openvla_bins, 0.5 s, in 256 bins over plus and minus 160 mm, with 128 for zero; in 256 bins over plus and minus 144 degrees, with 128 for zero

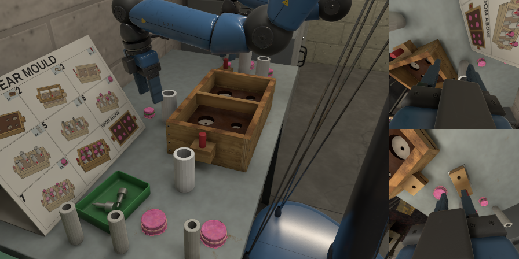R 120 -272 1194, 0 83 55, -65 -42 63, 35. L -118 -97 874, 14 80 58, -59 -40 70, 65. Base. Camera 555, 0 -83 -55

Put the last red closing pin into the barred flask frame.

129 116 152 128 129 129 94 157 105 187 132 142 134 176 128 128 128
